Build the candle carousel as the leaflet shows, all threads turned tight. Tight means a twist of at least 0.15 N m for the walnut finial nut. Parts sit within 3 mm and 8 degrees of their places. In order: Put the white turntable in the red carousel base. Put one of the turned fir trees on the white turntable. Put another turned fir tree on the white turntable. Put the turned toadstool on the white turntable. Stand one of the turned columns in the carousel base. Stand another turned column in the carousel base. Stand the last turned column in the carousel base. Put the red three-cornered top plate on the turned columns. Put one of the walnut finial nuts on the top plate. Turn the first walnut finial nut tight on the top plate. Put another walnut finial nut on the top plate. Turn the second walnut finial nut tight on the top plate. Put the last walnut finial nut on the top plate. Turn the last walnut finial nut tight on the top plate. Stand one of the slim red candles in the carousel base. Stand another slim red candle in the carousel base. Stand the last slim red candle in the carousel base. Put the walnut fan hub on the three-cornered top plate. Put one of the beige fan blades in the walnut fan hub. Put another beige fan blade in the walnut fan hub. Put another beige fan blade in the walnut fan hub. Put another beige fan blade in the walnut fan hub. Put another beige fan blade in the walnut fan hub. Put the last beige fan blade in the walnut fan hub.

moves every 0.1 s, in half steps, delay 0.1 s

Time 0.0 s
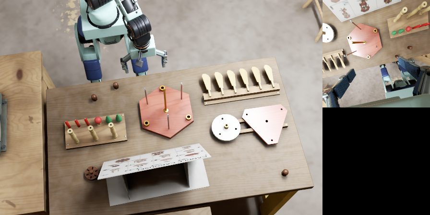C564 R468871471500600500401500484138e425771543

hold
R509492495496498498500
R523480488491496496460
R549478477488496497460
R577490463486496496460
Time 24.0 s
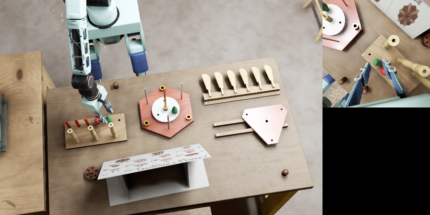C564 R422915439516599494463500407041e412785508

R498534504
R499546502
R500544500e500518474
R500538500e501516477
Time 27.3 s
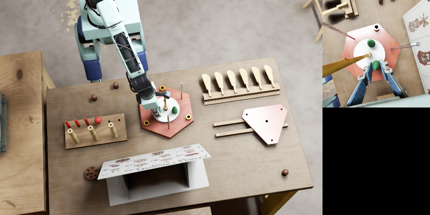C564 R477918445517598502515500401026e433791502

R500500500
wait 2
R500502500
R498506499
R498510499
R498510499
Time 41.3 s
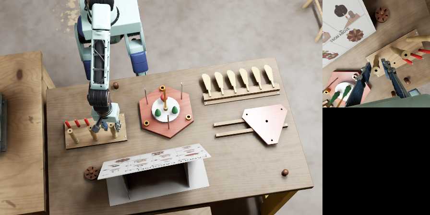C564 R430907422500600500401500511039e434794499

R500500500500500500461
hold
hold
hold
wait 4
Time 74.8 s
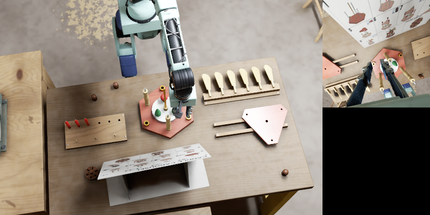C564 R506881425499600500400499492030e485792509

B501540500
B501539500
B501540499
B500540499
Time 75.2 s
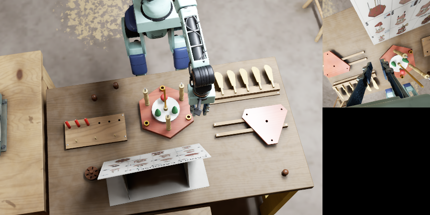C564 R525881427499600500400499492030e506792512

B500540500
B501540500
B501540499
B501540499
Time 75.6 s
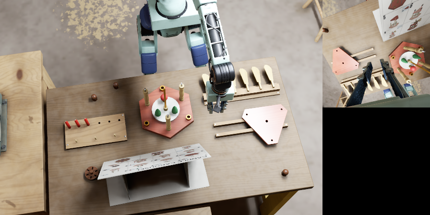C564 R542881429499600500400499492030e523792514

B501538500
B501537500
B501537500
B501536499
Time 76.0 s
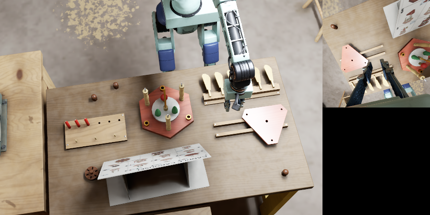C564 R558881431499600500400499492030e539792516

B501535499
B501533500
B501531500
B500530500
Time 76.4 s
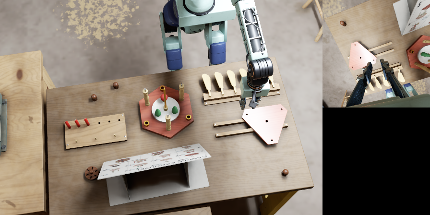C564 R571881433499600500400499492030e550792517

B500528499
B501526500
B501524500
B501522500
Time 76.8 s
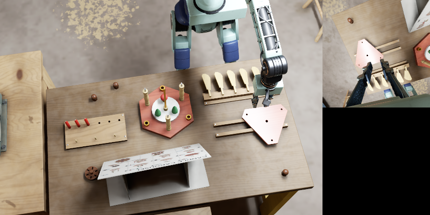C564 R584881435499600500400499492030e565792519

B500521499
B500519500
B500516500
B501513500
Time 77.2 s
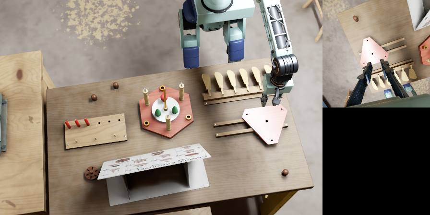C564 R591881436499600500400499492030e572792520

B501510500
B500508500
B500506500
hold
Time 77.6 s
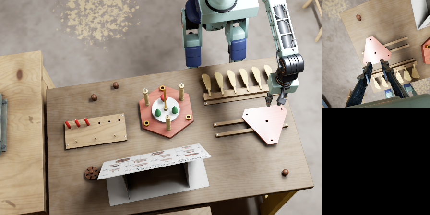C564 R596881436499600500400499492030e577792521

hold
hold
hold
hold
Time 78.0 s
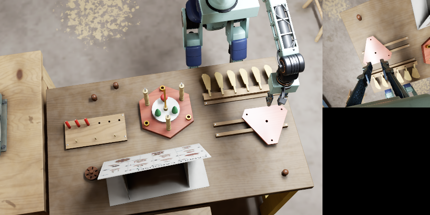C564 R596881436499600500400499492030e577792521

R485512489492510503500
R468526478482520507500
R451548468472528510500
R435568459463534510500
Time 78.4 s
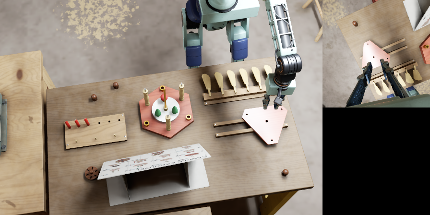C564 R589887432494599488400495506030e578791523

R422578463452536506500
R423576476445530502500
R451570507442514493500
R490566535449498483500
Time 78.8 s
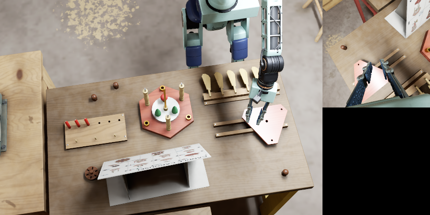C564 R575903426489588454404502526030e581788529

R528558562463500469500
R560546578479506456500
R570528580489512450500
R564512573492518447500
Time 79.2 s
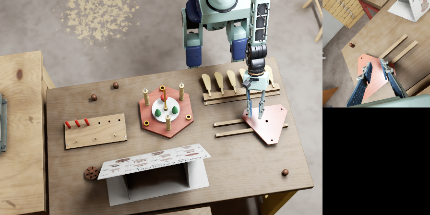C564 R585914442511577437410535528030e570783530

R548498560498528445500
R535490550505540443500
R524492541507544442500
R517500536507544442500e472504490
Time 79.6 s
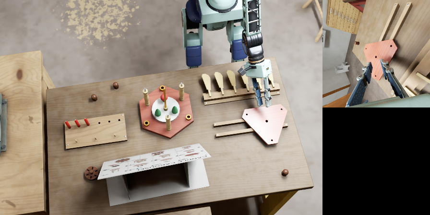C564 R592912452522571433437563546030e562782531

R513514525506542446500e478518471
R509524515505538452500
R503528508505530463500
R501526503503518477500
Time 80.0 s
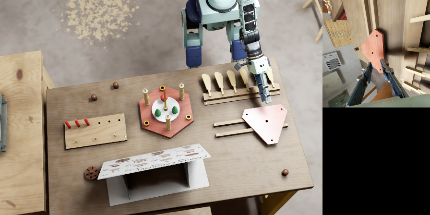C564 R595916457527565429481576562030e556785525

R502516501501508487500
R500506500500502496500
hold
hold
